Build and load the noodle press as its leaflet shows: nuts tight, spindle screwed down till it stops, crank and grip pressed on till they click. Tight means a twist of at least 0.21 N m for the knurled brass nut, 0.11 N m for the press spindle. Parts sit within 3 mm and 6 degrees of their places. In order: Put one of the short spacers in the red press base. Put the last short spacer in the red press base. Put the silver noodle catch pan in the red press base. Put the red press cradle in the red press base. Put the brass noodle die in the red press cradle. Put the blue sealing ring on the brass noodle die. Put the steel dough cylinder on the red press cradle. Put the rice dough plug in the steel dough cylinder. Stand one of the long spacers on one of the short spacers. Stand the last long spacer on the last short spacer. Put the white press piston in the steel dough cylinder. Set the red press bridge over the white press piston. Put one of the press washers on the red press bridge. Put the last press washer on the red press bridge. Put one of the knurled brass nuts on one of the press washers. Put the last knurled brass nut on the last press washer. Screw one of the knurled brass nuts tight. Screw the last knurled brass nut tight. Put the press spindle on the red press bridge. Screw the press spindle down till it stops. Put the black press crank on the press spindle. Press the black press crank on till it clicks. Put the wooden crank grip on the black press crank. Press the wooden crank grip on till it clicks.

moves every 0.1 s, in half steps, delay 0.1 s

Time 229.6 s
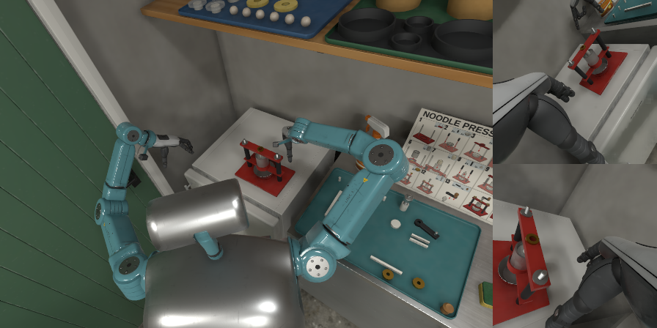C548 R514700444491600503493496600071t515488623i515605624m506544574e567638362 L402691438500600500415500447096t515512623i521394624m504394625e353687380

R573464489503510491500e518482453
R577464484503510491500e521486450
R579462478503512491500e522488446
R581462473503512492500e524490443
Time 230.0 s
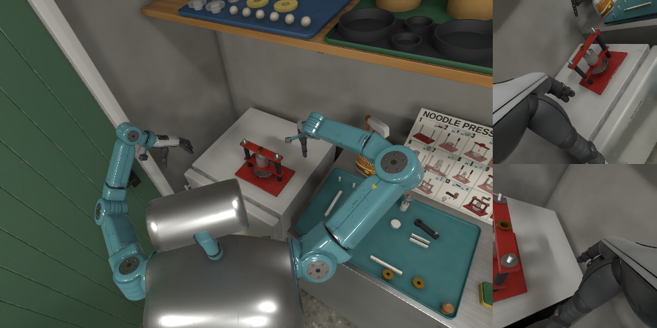C548 R530693441498600506500494600071t515488623i515605624m506544574e572635352 L402691438500600500415500447096t515512623i521394624m504394625e353687380

R581466466503512492500e523494440
R581468462500510494500e523500438
R577472459499510496500e523506438
R572476455498510499500e523512438
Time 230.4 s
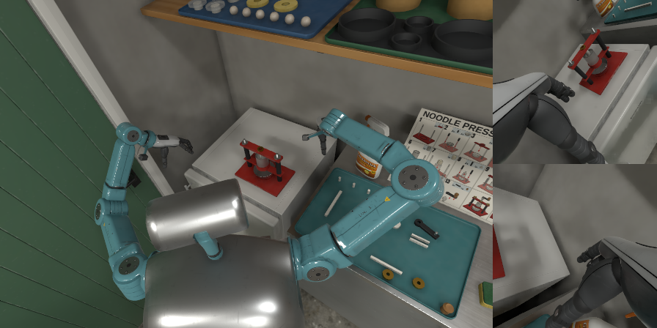C548 R547686434503600508508492599071t515488623i515605624m506544574e577636339 L403691438500600500415500447096t515512623i521394624m504394625e353687380

R567482451497508501500e524518441
R560490449497506503500e524524443
R549496449496502505500e522530446
R540502452496498507500e521536452
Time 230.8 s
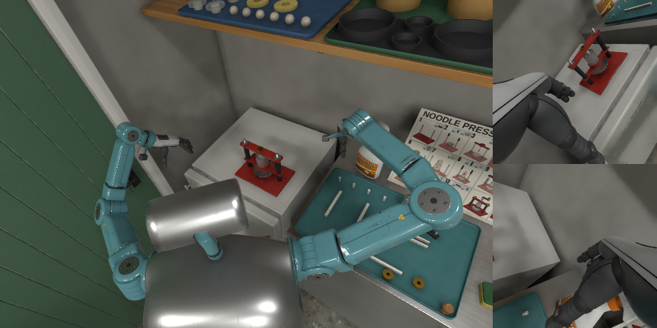C548 R560682423501600507513493599071t515488623i515605624m506544574e583641326 L403691438500600500415500447096t515512623i521394624m504394625e353687380

R530506455496496507500e521540456
R521510458497494509500
R507514460497490509500e519548470
R497516465497484509500e515550480
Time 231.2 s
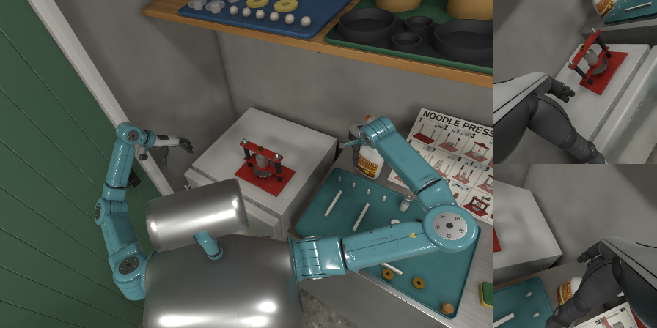C548 R566684413493600504508496600071t515488623i515605624m506544574e587651318 L403691438500600500415500447096t515512623i521394624m504394625e353687380

R488516473497480509500e515552488
R481514476497478509500e513550498
R473512480497476509500e513550506
R466510482497474508500e511548512
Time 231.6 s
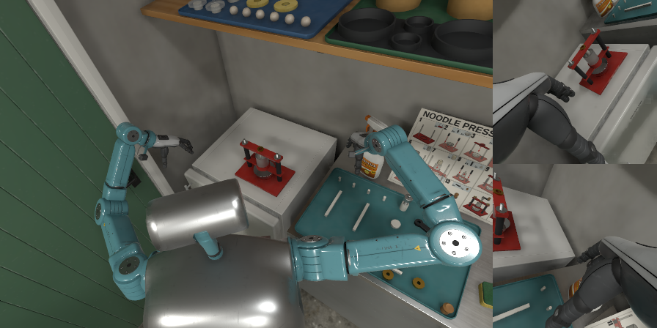C548 R563687408487599502495498600071t515488623i515605624m506544574e590661317 L403691438500600500415500447096t515512623i521394624m504394625e353687380

R460508486500470506500e508544520
R457506490501468503500e506536519
R457502490502468501500e504530525
R456498491502468501500e503526528
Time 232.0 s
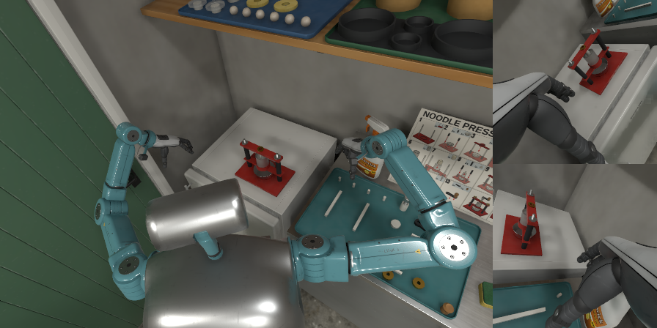C548 R554689405483599499474497596071t515488623i515605624m506544574e591669320 L403691438500600500415500447096t515512623i521394624m504394625e353687380

R456494491503468499500e502520530
R456494491503468497500e502514532
R459492490504470495500e500508530
R463492490502470494500e499506529
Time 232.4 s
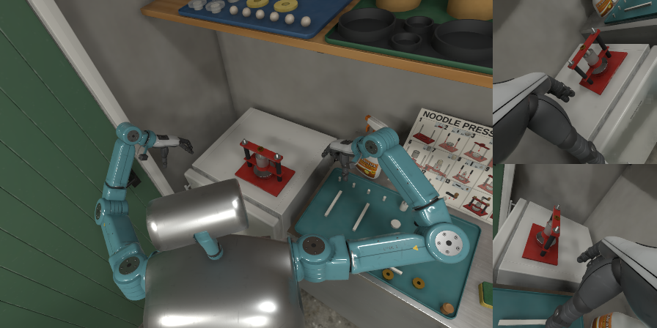C548 R545687404486599497452495588071t515488623i515605624m506544574e591672326 L403691438500600500415500447096t515512623i521394624m504394625e353687380

R465490490502472494500
R469490492504474493500
R472490490504476493500
R476490490503478492500e497496522
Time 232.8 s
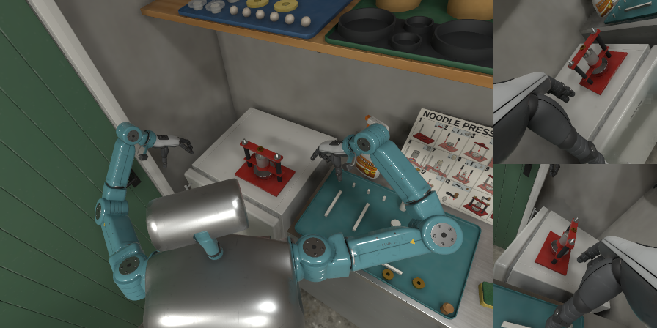C548 R538685401492600498434496575071t515488623i515605624m506544574e591673332 L403691438500600500415500447096t515512623i521394624m504394625e353687380

R480490491503480492500e497494520
R484492492503484492500e498488512 Le498498499
R487494494502486494500e496490511
R489492496502488494500e497492509
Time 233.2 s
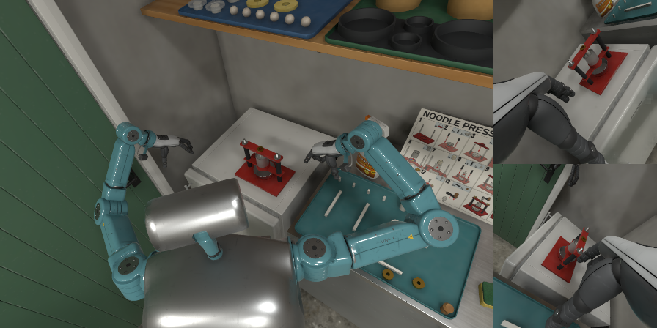C548 R535684400497600499426498567071t515488623i515605624m506544574e590671335 L403691438500600500415500447096t515512623i521394624m504394625e352687380

R491494495501490496500e497494509
R493496496501494496500e497496503
R497498497501496498500e497498501
R498500499e498498499
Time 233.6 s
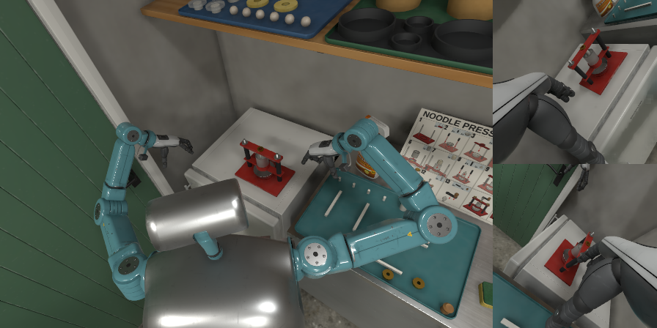C548 R533682399500600500422500562071t515488623i515605624m506544574e590670337 L403691438500600500415500447096t515512623i521394624m504394625e352687380

hold
hold
hold
hold
R500492500 L500492500
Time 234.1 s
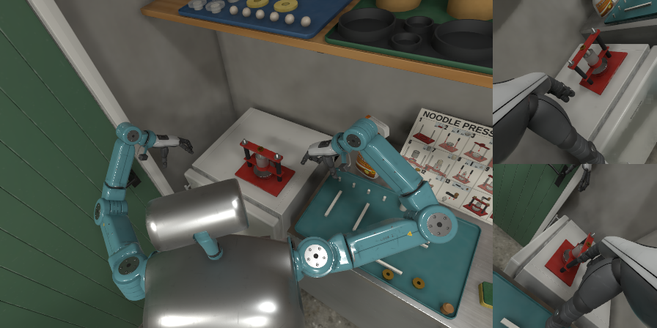C548 R533683399500600500422500562071t515488623i515605624m506544574e590670337 L403691438500600500415500447096t515512623i521394624m504394625e352687380

R501476498502500501500e499486502 L501476498e512488502
R499458497e499474504 L501458496e519474500
R501448496e497466509 L501446496e520460498
R501452498e496468511 L498452499e514458496
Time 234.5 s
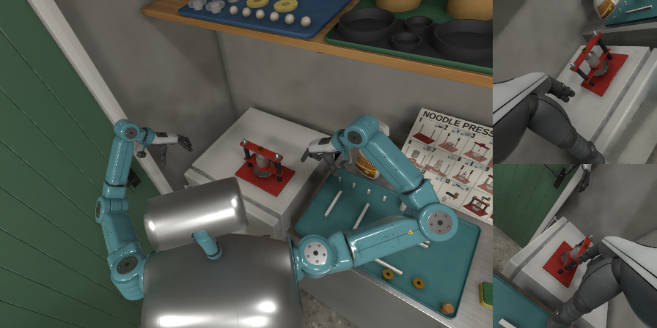C548 R533676398500600501421499562071t515488623i515605624m506544574e589666338 L403684437500600500415501447096t515512623i521394624m504394625e356682380

R499460502e496472511 L499462502e512462496
R499464502e494474511 L499464502e510464495
R499466502e495476509 L502466501e510466495
R499474502e496480507 L499474502e511472493
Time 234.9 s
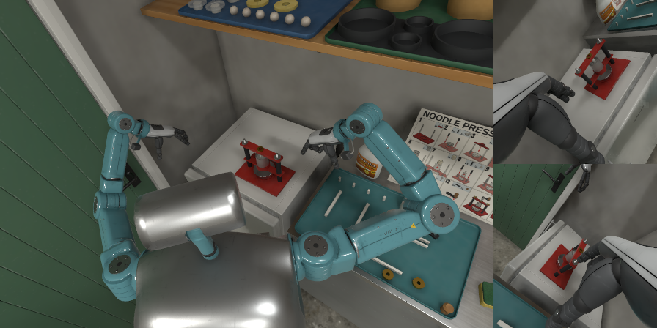C548 R533667398500600500422499562071t515488623i515605624m506544574e588660340 L402676437500600500415500447096t515512623i521394624m504394625e358674379

Re496490505 Le508484494
R501498503 L499500502
hold
hold
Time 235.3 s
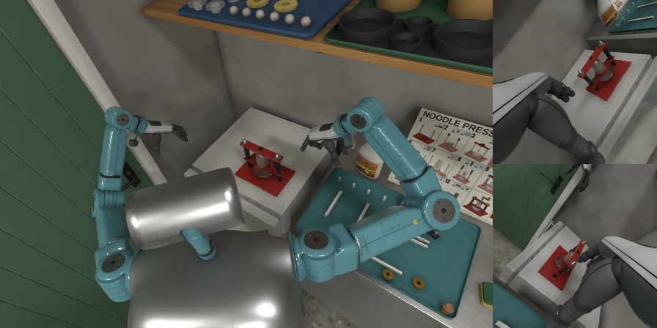C548 R533665399500600500422499562071t515488623i515605624m506544574e588659340 L402674437500600500415500447096t515512623i521394624m504394625e359672378

hold
hold
hold
Ri502500500m500501510
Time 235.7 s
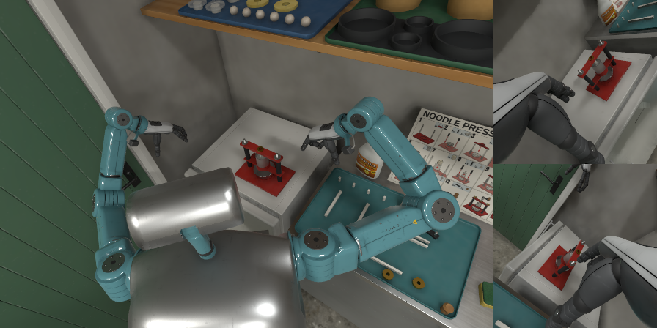C548 R533665399500600500422499562071t515488623i515605624m506544574e588659340 L402674437500600500415500447096t515512623i521394624m504394625e359672378

Ri505500500m499511531
Ri507501501m499540547
Ri506501500m500553539
Ri504500500m501549519
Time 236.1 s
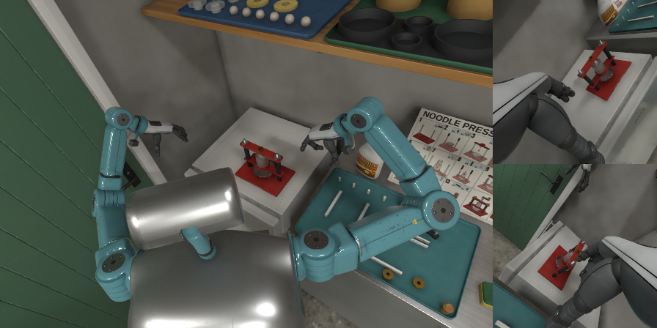C548 R533665399500600500422499562082t515488623i521607624m505566617e588659340 L402674437500600500415500447096t515512623i521394624m504394625e359672378

Rm501529503
Rm501513499
hold
R500496500t500504501i500498500m500495500
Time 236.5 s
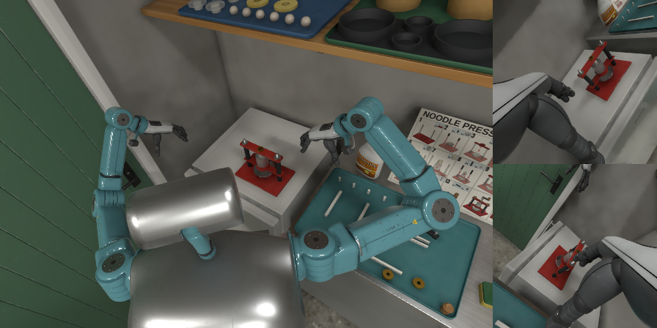C548 R533665399500600500422499562096t515488623i523602626m506605625e588659340 L402674438500600500415500447096t515512623i521394624m504394625e359672378

R501490498t500510501i500492500m500488500
R507488492t500513501i500492499m500488500
R522498480t500513500m500488500
R538516469t500511500i501493499m500488500
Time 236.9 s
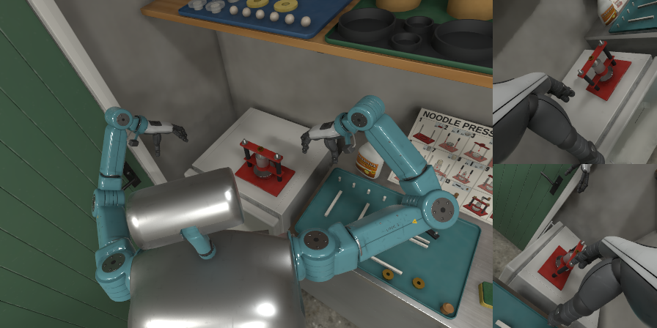C548 R534663398500600500422499562078t515500625i523592626m506594625e589658338 L402674438500600500415500447096t515512623i521394624m504394625e359672378

R551540456498502499500t500512500i501489500m500488500
R560556449t500511500i500487500m500489500
R564566443t500504500i500495500m500495500
R565570440500502500500t500503500i500495500m500496500
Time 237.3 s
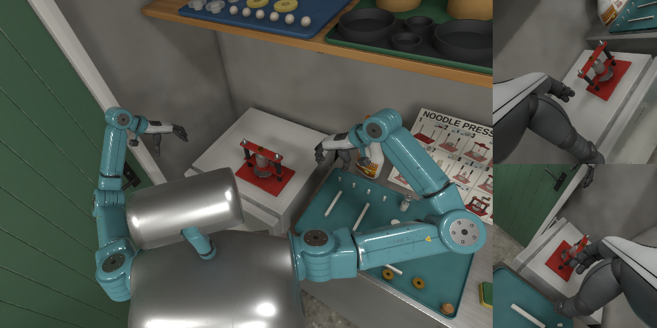C548 R545672388500600500422500563051t515513625i524580625m506580625e591649311 L403674438500600500415500447096t515512623i521394624m504394625e359672378

R566572438t500498500i500499500m500499500
R562570435500502500500t500503500i500498500m500498500
R560570430t500501500i500499500m500499500
R555570426
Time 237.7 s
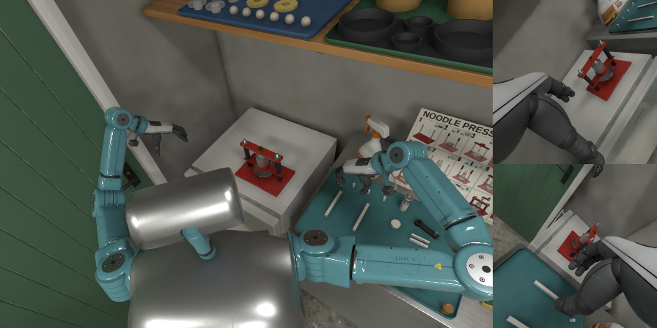C548 R558687375500600500423500564048t515514625i524578625m506578625e585643290 L402674438500600500415500447096t515512623i521394624m504394625e359672378

R551570424501502498500t500505499i500496499m500497499
R548568421t500502500i500499500m501500500
R543568417498502499500m500501500
R541568417
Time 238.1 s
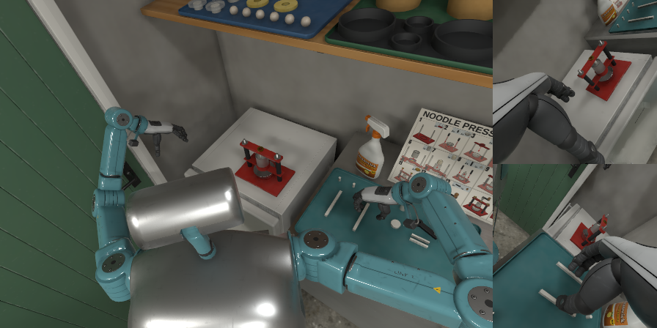C548 R569702359500600501424500565044t515517624i524576625m507576625e577644275 L402674438500600500415500447096t515512623i521394624m504394625e359672378

R540566414t500499500
R537564415
R533560421498502499500
R528556431
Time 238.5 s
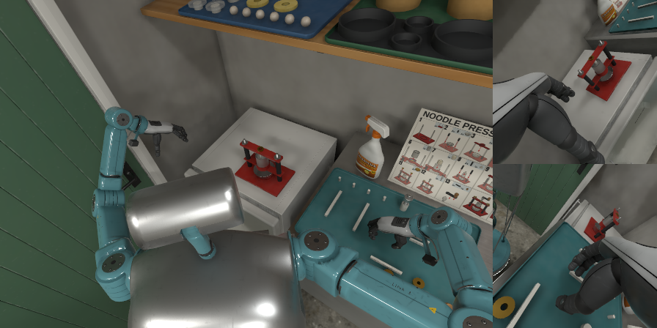C548 R577716341500600500424500565046t515516624i524577625m506577625e570648265 L402674437500600500415500447096t515512623i521394624m504394625e359672378

R522550448
R513540467
R508530484
R504518495
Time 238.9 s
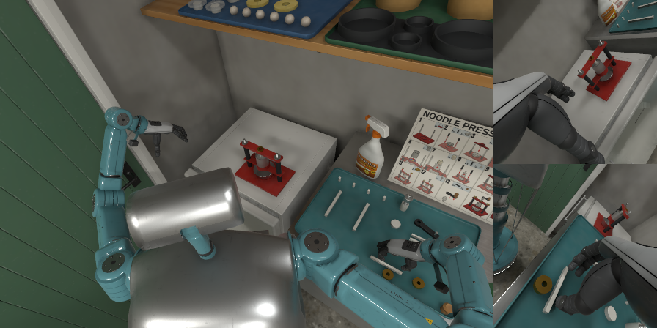C548 R580726331500600500425500566046t515516624i524577625m506577625e568651262 L402674437500600500415500447096t515512623i521394624m504394625e359672378

hold
hold
hold
R496502499
R495506496
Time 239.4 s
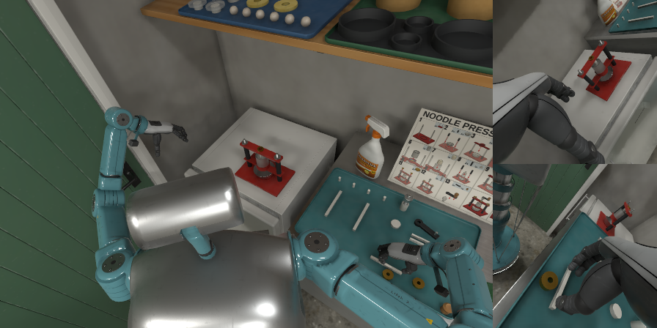C548 R581727331500600499424500566046t515516624i524577625m506577625e568652263 L402674437500600500415500447096t515512623i521394624m504394625e359672378

R491510490
R487516487e491494490
R486522485501502498500e493484496
R486526487e499478502
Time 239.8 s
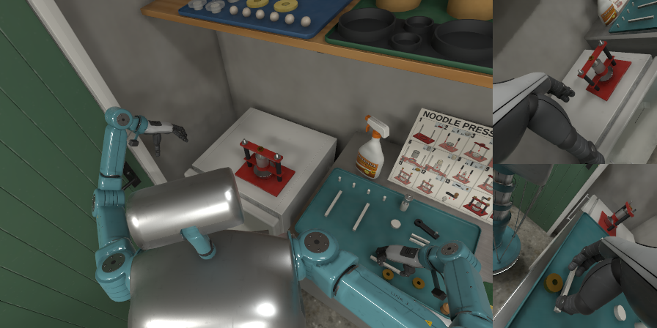C548 R579730329500600500425500566046t515516624i524577625m506577625e567650262 L402674437500600500415500447096t515512623i521394624m504394625e359672378

R489526490e504484506
R496524494e508494509
R499520497e506500506
R500512500e505504504
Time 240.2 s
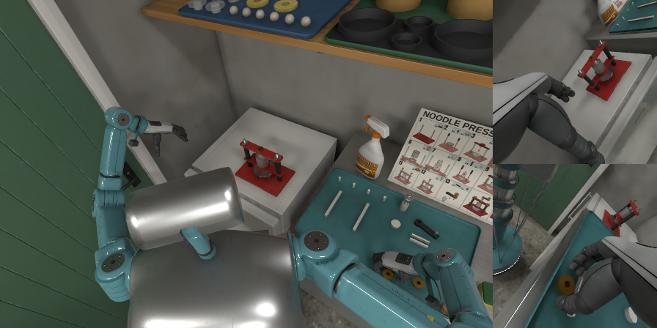C548 R577735327501600500425501566046t515516624i524577625m506577625e568649263 L402674437500600500415500447096t515512623i521394624m504394625e359672378

Re503502503
R500502500 L500500500
hold
R500500500
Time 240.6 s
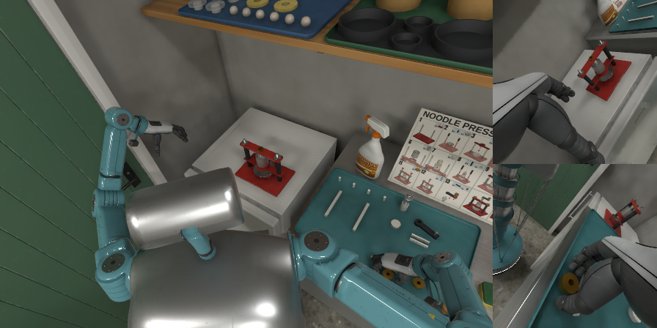C548 R577736327501600500425501566046t515516624i524577625m506577625e568649263 L402674438500600500415500447096t515512623i521394624m504394625e359672378

hold
Rt500505500i500495500m500495500
hold
Rt500505500i500495500m500495500
Rt500504500i500495500m500495500
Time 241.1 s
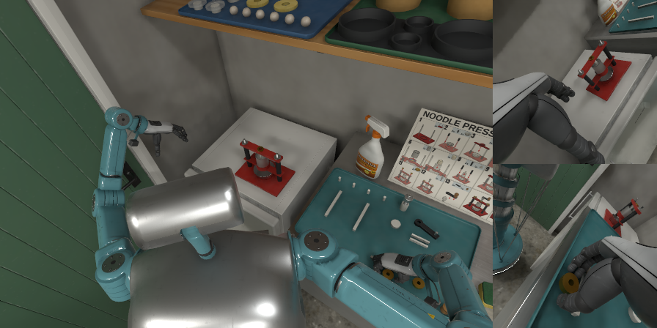C548 R577736327501600500425501566037t515520624i524572625m506573625e568649263 L402674438500600500415500447096t515512623i521394624m504394625e359672378

Rt500504500i500495500m500495500
Rt500504500i500495500m500495500
Rt500504500i500495500m500495500
Rt500505500i500495500m500495500
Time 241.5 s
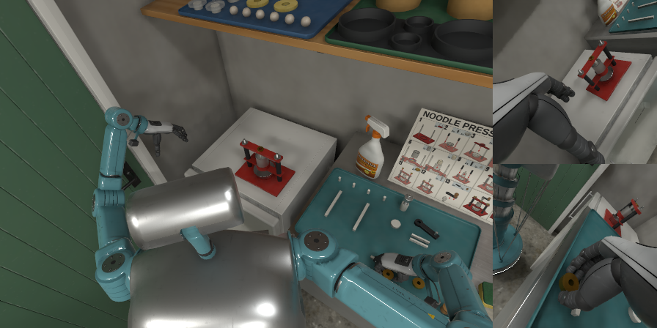C548 R577736327501600500425501566027t515524625i524567626m506567625e568649263 L402674438500600500415500447096t515512623i521394624m504394625e359672378

Rt500501500i500499500m500499500
Rt500507499i499497499m500498499
Rt501513497i499495498m500495498
Rt501517495i499492497m500493497
R500496500
R500488500t501516496i499491498m500491497
R500476500
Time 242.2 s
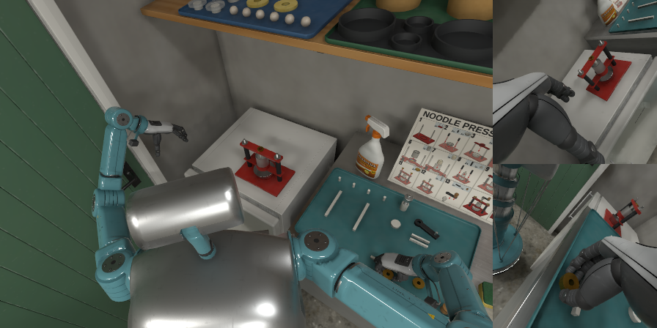C548 R577736327501600500425501566024t515527624i524565625m506566625e568648263 L403674438500600500415500447096t515512623i521394624m504394625e359672378

R499464502i498491498
R493450508
R485438520
R469440540
